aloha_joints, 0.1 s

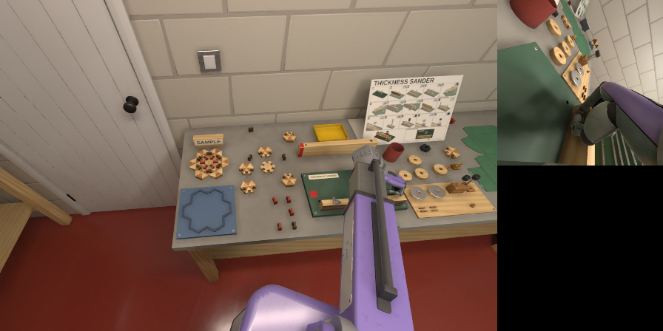R joints 2 77 125 -51 -82 71, 630 -169 47, -31 -28 -91, 36 -92 15, 0, tips 16 35 121, 16 63 122, 6 35 84, -8 30 76, -17 31 67. Torso joints 699. Base. Camera 27 196 831, 57 20 -80, 33 -94 0
[0.029, 1.336, 0.125, -0.896, -1.430, 1.238, 0.00, 0.016, 0.035, 0.121, 0.016, 0.063, 0.122, 0.006, 0.035, 0.084, -0.008, 0.030, 0.076, -0.017, 0.031, 0.067, 0.699, 0.000, 0.000, 0.000]

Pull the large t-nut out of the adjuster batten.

[0.162, 1.417, 0.161, -0.489, -1.535, 0.883, 0.00, 0.017, 0.049, 0.116, 0.018, 0.049, 0.118, 0.006, 0.033, 0.080, -0.008, 0.029, 0.072, -0.015, 0.030, 0.063, 0.699, 0.000, 0.000, 0.000]
